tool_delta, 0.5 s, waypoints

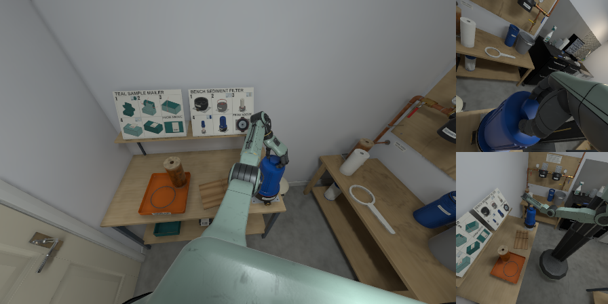R 263 649 569, 0 100 0, 83 0 -56, 53, tips 24 21 149, 27 92 150, 5 95 149, -16 89 146. Base. Head -75 46. Camera 1020, 0 72 70, 100 0 0

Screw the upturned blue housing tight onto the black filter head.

R499500502500499500524t495490500i500514500m500512500r500510500 B500500500 E501500
